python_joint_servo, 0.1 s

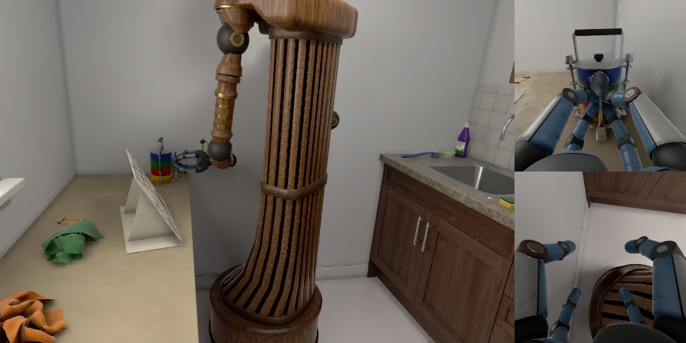R joints -54 -41 5 96 4 -90 -49, 39 -341 651, -37 -42 -83, -20 91 -37, 126, tips 0 -73 179, 73 0 179, 0 73 179, -73 0 179. L joints 53 6 -113 77 102 100 60, 544 103 906, 75 66 -5, 51 -52 69, 11, tips 0 15 177, 15 -1 177, 1 -16 178, -15 1 177. Torso joints 542. Base. Camera -817 1411 1447, 52 -80 -30, -83 -55 5
right.servo_j([-0.950, -0.712, 0.085, 1.674, 0.063, -1.563, -0.848])
right.gripper.move(0.126)
right.move_thumb(0.000, -0.073, 0.179)
right.move_index(0.073, 0.000, 0.179)
right.move_middle(0.000, 0.073, 0.179)
right.move_ring(-0.073, 0.000, 0.179)
left.servo_j([0.923, 0.112, -1.981, 1.337, 1.775, 1.738, 1.052])
left.gripper.move(0.011)
left.move_thumb(0.000, 0.015, 0.177)
left.move_index(0.015, -0.001, 0.177)
left.move_middle(0.001, -0.016, 0.178)
left.move_ring(-0.015, 0.001, 0.177)
torso.move(0.542)
base.move(0.000, 0.000, 0.000)

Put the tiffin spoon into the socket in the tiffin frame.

right.move_index(0.072, 0.000, 0.179)
left.servo_j([0.918, 0.087, -1.947, 1.294, 1.750, 1.708, 1.080])
left.gripper.move(0.000)
left.move_thumb(0.002, 0.009, 0.174)
left.move_index(0.007, 0.006, 0.172)
left.move_middle(-0.006, -0.007, 0.173)
left.move_ring(-0.008, -0.006, 0.173)
